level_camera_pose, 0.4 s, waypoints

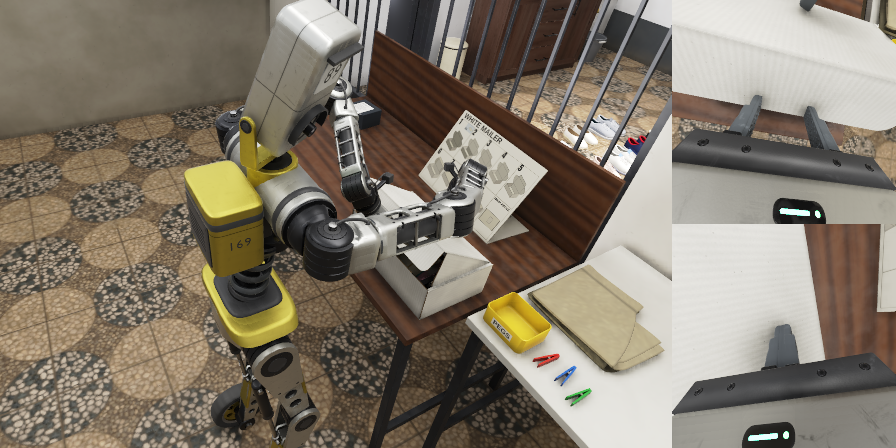R 379 869 1088, -15 95 27, 87 0 49, 0. L 208 845 1000, 50 81 29, 50 0 -87, 60. Base. Camera 1824, 5 64 76, 100 -8 0
R595717522485595527587500549000 L552711500550581529550500413060 B500500500

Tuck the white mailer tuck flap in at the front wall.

R594718522485595527587500549000 L553715501559573534550500413060
